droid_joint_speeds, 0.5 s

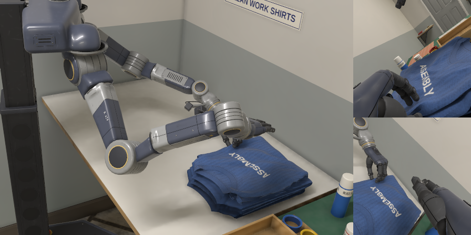R joints 70 58 -34 71 82 -94 -55, 494 -463 1047, 20 16 -97, 76 59 26, 30, tips 55 104 74, 27 144 97, 4 154 102, -18 145 97, -39 123 85. L joints -6 57 -63 43 99 -27 -57, 597 -206 892, 18 -43 -88, -35 81 -47, 19, tips 15 -30 125, 23 -64 125, 6 -64 125, -10 -40 66, -21 -39 60. Torso joints 607. Base. Camera -52 -1373 1692, 30 83 -47, 95 -31 7

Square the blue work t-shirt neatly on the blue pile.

[0.00, 0.00, 0.00, 0.00, 0.00, 0.00, 0.00, 0.69, 0.000, 0.000, 0.000, 0.000, 0.000, 0.000, 0.000, 0.000, 0.000, 0.000, 0.000, 0.000, 0.000, 0.000, 0.000, -0.02, -0.01, 0.02, -0.02, 0.01, 0.00, -0.03, 0.80, 0.000, 0.000, 0.000, 0.000, 0.000, 0.000, 0.000, 0.000, 0.000, 0.000, 0.000, 0.000, 0.000, 0.000, 0.000, 0.000, 0.000, 0.000, 0.000]
